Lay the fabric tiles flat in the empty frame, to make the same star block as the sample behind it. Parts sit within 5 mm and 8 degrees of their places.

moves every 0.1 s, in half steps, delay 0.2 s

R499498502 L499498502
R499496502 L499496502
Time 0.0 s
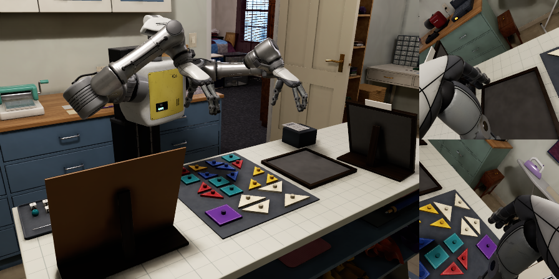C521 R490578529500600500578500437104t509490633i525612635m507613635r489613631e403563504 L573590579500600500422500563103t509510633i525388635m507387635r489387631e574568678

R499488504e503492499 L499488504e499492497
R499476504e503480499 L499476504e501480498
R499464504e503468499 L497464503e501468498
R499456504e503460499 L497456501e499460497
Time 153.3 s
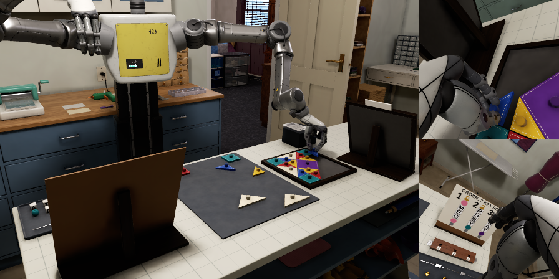C521 R412528506500600500538500408104t509490633i525612635m507613635r489613631e323513525 L608638586500600500402500521005t516462634i526439635m507442635r489454560e575528659

L496516499500494500500t500492498
L496524499500492500500t500492498
L496522499t500492498
L497512501t500492498
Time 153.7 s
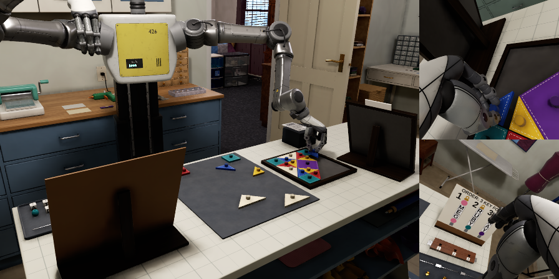C521 R412528506500600500538500408104t509490633i525612635m507613635r489613631e323513525 L608640586500600500402500519005t516462634i526439635m507442635r489454560e575530658

L495506502t500492498
L495504502t500492498
L497502503t500492498
L497502503t500492498
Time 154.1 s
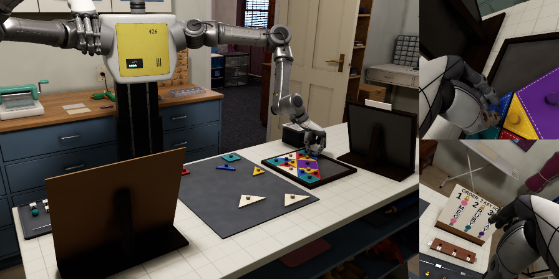C521 R412528506500600500538500408104t509490633i525612635m507613635r489613631e323513525 L608644586500600500401500517005t516462634i526439635m507442635r489454560e575533656

L497500501t500492498
Lt500492498
Lt500493498
Lt500492498
Lt500496498i499503499m500501499
L497498501t500499500i500500501m500501500
Lt500501500i500499500m500499500
hold
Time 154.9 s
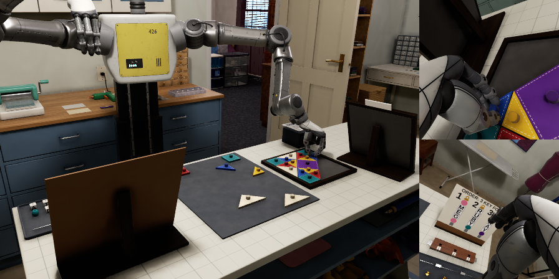C521 R412528506500600500538500408104t509490633i525612635m507613635r489613631e323514525 L607644586500600500401500517006t516462634i526439635m507441635r489454560e575533656

Lt500501500i500499500m500499500
Lt500501500i500498500m500498500
L499496502t499505500i500494500m500494500r500500501
L499492502t499508500i500490500m500488500r500502505
L497484501t499506500i499492500m500490500r500501506
L497474501t500502500i499497500m500495500r500501506
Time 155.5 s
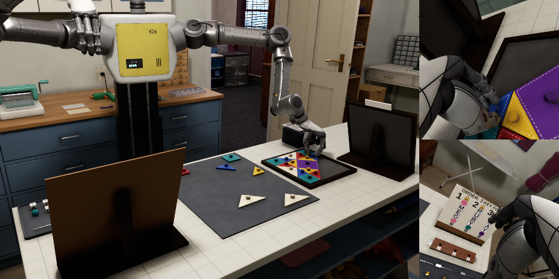C521 R412528506500600500538500408104t509490633i525612635m507613635r489613631e323514525 L607644586500600500401500517011t516465635i526436636m507438635r489454560e575533656

L491470497r500501506
L476472489500502500500
L455478477500506500500r500501503e501492485
L431484466500508500500e501500473
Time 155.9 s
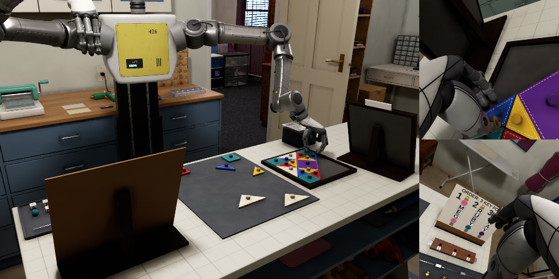C521 R412528506500600500538500408104t509490633i525612635m507613635r489613631e323513525 L607640586500600500401500517025t515470635i526429636m507429635r489456568e575530658

L408490454500510500500e500514464
L394496446500510500500e499522457
L385498441500510500500e497530445
L384498438500512500500e494532436
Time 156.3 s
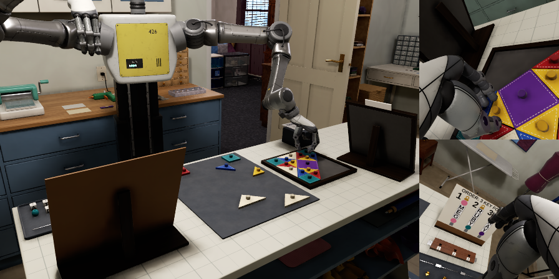C521 R412528506500600500538500408104t509490633i525612635m507613635r489613631e323514525 L593637579500600500403500522024t515470635i525429636m507429635r489457571e575530654

L383500440500512500500e490532428
L383502440500512500500
L393504444500512500500
L406510453500510500500e479538430
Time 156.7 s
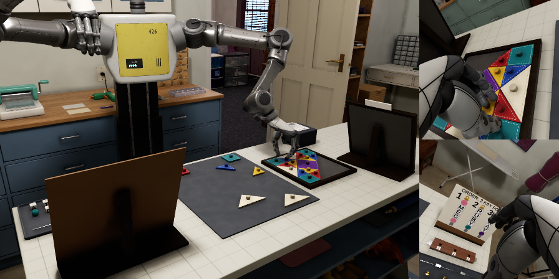C521 R412528506500600500538500408104t509490633i525612635m507613635r489613631e323513525 L568637565500600500405500531024t515470635i525429636m507429635r489457571e574536641

L428514465500506500500e479532441
L451514476499504502500e483526460
L474512488
L490504498500502500500
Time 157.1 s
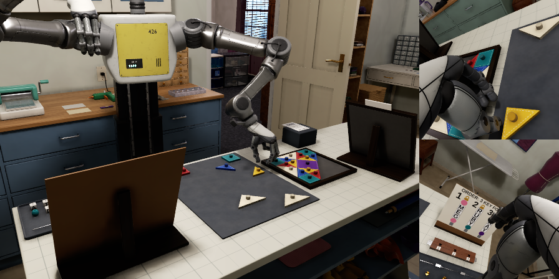C521 R412528506500600500538500408104t509490633i525612635m507613635r489613631e323513525 L548639555501600500407501537024t515470635i525429636m507429635r489457571e570544627

hold
L499498502
hold
hold
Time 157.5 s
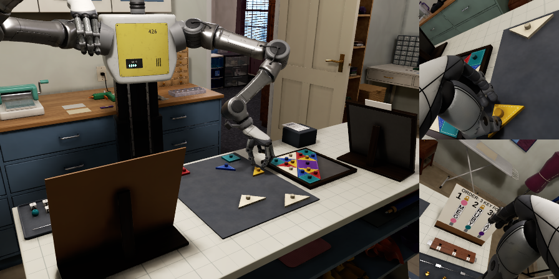C521 R412528506500600500538500408104t509490633i525612635m507613635r489613631e323513525 L545640553500600500408500539024t515470635i525429636m507429635r489457571e569546624

hold
L501500503
hold
L501498503
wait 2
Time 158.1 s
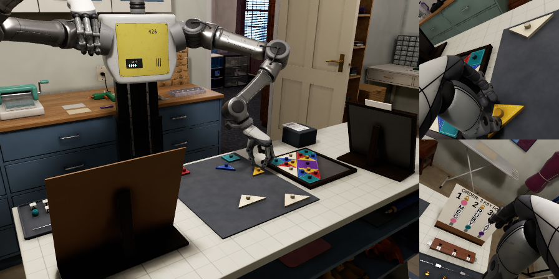C521 R412528506500600500538500408104t509490633i525612635m507613635r489613631e323513525 L545641553500600500408500539024t515470635i525429636m507429635r489457571e569547624

L500510500t500497500i500502500m500501501
L500522500t501494500i500506500m500504501
L500520500m500505500
L500512500t501495500i500506500m500506500
Lt501495500i500506500m500506500
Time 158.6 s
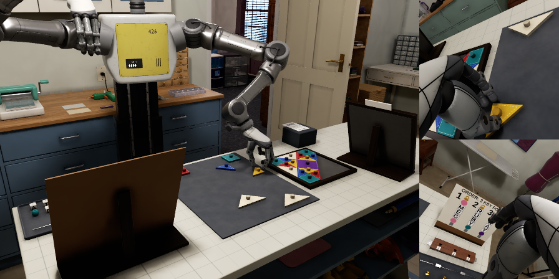C521 R412528506500600500538500408104t509490633i525612635m507613635r489613631e323513525 L545643553500600500408500539020t516467635i526431636m507430636r489457571e568548624

Lt501495500i500506500m500506500
L499500502t500499500m500506500
Lt500498499i500503499m500502499
Lt501493498i499504498m500502498
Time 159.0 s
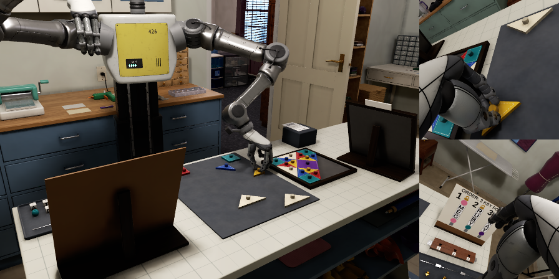C521 R412528506500600500538500408104t509490633i525612635m507613635r489613631e323513525 L545645552500600500408500539008t516462635i526438636m507438636r489457571e568549624

Lt501488496i499505498m500503497r500500497
Lt501490497m500503498
L499496502r500500497
L499486502t501491498r500500497
L503472503t501491498r500500497
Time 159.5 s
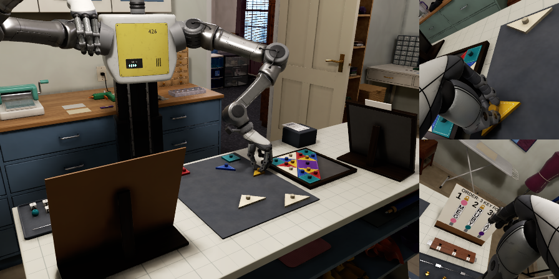C521 R412528506500600500538500408104t509490633i525612635m507613635r489613631e323513525 L545645552500600500408500539006t517461634i526439636m507439635r489456569e568550624

L515462506t501491497r500500497e510468508
L531460507t501491497r500499497
L560466511t501491497r500499497
L584478516
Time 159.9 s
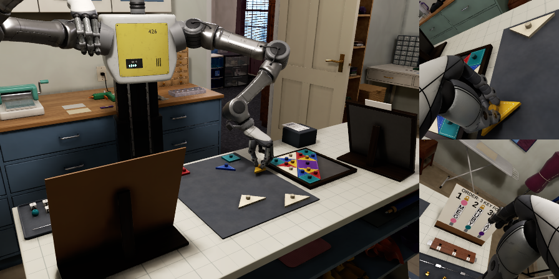C521 R412528506500600500538500408104t509490633i525612635m507613635r489613631e323513525 L546640553500600500408500539006t517461635i526439636m507439635r489456565e569546625

L604488519t501491498i498506498r500499498e516464544
L618494522e513466541
L622496521e510474542
L621498523t501490497r500499499e507484539
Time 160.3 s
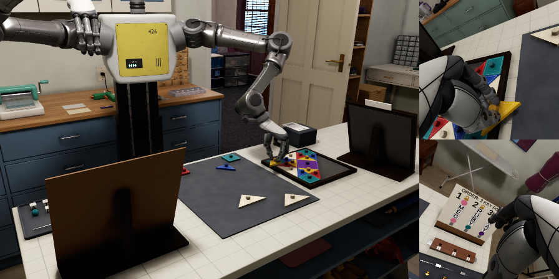C521 R412528506500600500538500408104t509490633i525612635m507613635r489613631e323513525 L564635556500600500408500539006t517461634i526439636m507439635r489455562e573538634

L621498523e505490527
L620500523e503490516
L606504520
L588508515
